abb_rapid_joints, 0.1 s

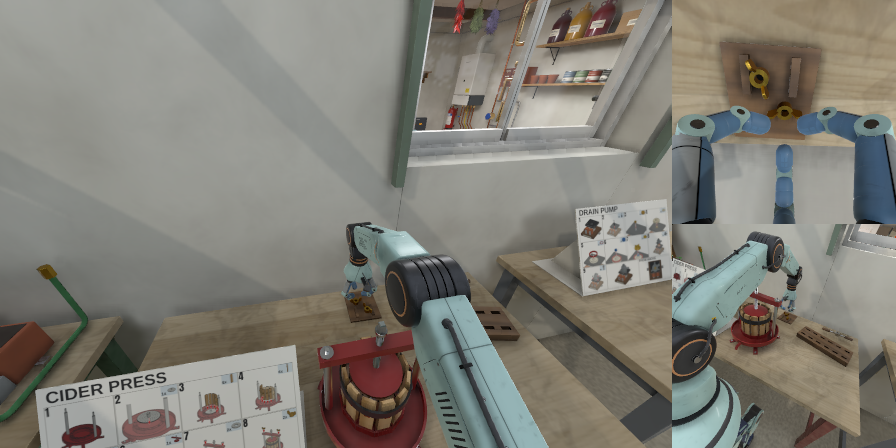R joints -1 50 54 -1 65 -61, 640 12 59, 1 -1 -100, 46 89 0, 30, tips 0 -23 133, 20 11 133, -20 12 132. Torso joints 199. Base. Camera 65 193 693, 85 -16 -50, -18 -98 0
MoveAbsJ [-1.1,49.8,53.8,-0.6,65.2,-61.5], vmax, fine, tool0;
g_MoveTo 30.0;
Set_thumb [0.0,-23.2,133.0];
Set_index [19.6,11.4,132.8];
Set_middle [-19.8,11.9,132.1];
Set_torso [199.0];
Set_base [0.0,0.0,0.0];

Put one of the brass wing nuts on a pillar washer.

MoveAbsJ [-1.1,50.0,54.1,-0.6,64.7,-61.4], vmax, fine, tool0;
g_MoveTo 29.7;
Set_thumb [0.0,-22.7,133.3];
Set_index [19.6,11.3,132.8];
Set_middle [-19.9,12.0,132.1];
Set_base [-0.1,0.2,0.0];
